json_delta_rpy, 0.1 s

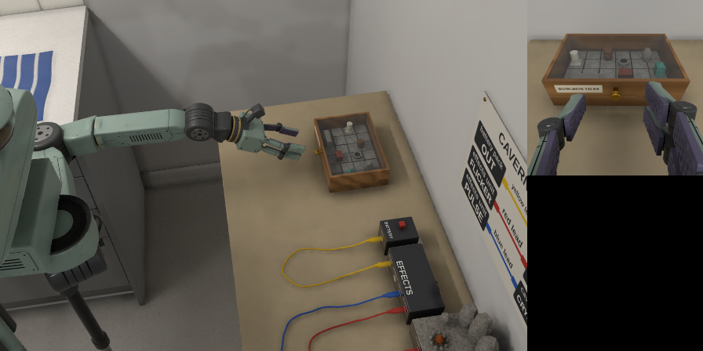R 700 364 891, 90 4 -44, 4 -100 0, 59. Camera 590 -692 1976, 2 66 -75, 99 -9 -6

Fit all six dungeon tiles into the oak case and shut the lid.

{"arm": {"position": {"x": -2.0, "y": -0.2, "z": 12.4}, "rotation": {"roll": -0.1, "pitch": 2.8, "yaw": 0.1}, "grip": 0.51}}
